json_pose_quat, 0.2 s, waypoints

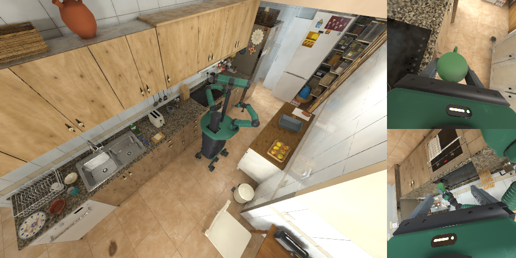R 329 -3 380, 30 78 -55, -92 39 4, 110. L 623 359 216, 57 2 -82, 4 -100 0, 70. Base. Camera -1140 -613 1690, 42 44 -80, 72 -70 0
{"right": {"position": [0.329, -0.003, 0.380], "rotation": [0.385, -0.477, 0.740, 0.278], "gripper": 0.110}, "left": {"position": [0.623, 0.359, 0.216], "rotation": [0.006, -0.954, -0.020, -0.300], "gripper": 0.070}, "base": [0.000, 0.000, 0.000]}

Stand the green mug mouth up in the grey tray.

{"right": {"position": [0.328, -0.004, 0.381], "rotation": [0.386, -0.477, 0.739, 0.277]}, "left": {"position": [0.621, 0.359, 0.218], "rotation": [0.006, -0.953, -0.020, -0.301], "gripper": 0.060}, "base": [0.014, 0.000, 0.000]}
